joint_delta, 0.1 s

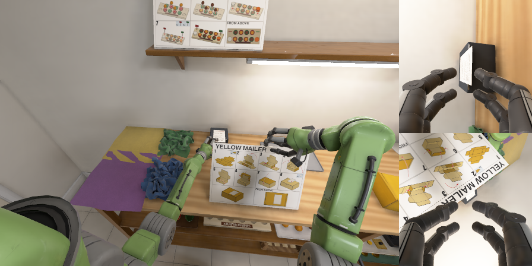R joints 11 -13 96 51 84 -129 -25, 574 -141 338, 48 52 -71, 2 80 60, 20, tips 19 -18 147, 18 18 146, -18 18 147, -18 -18 147. L joints -4 3 33 51 53 -17 -40, 760 105 94, 94 -26 -22, -23 -4 -97, 25, tips 18 21 146, 18 -21 146, -18 -21 146, -18 21 146. Torso joints 714. Base. Camera 114 22 748, 72 19 -66, 26 -97 0

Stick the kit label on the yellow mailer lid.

R500499501501501500500501t500500500i500500500m500500500r500500500 L480551465452480554493501i500500500m500499500r500500500 B500500500
